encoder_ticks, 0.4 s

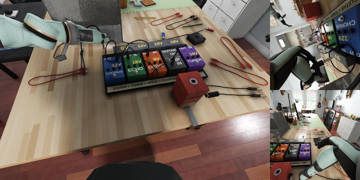R joints 96 131 -79 124 -67 44 -154, 441 -373 270, 18 62 -76, 96 -27 0, 81, tips 13 -10 103, 18 89 104, 3 90 105. L joints 113 72 -106 108 20 -1 16, 623 112 182, 84 -17 -51, 18 98 -3, 3, tips 15 -27 90, 16 -48 91, 6 -38 53. Torso joints 163. Base. Head -1 44. Camera 192 -3 472, 54 -2 -84, -2 -100 0
3145,3541,1149,3459,1289,2544,299,81,13,-10,103,18,89,104,3,90,105,3335,2867,837,3273,2272,2040,2225,3,15,-27,90,16,-48,91,6,-38,53,163,0,0,2048,2033,2549

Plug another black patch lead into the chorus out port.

3146,3541,1149,3459,1289,2544,298,81,13,-10,103,18,89,104,3,90,105,3286,2860,867,3269,2255,2036,2209,0,15,-36,87,18,-38,84,6,-38,53,163,0,0,2048,2033,2549
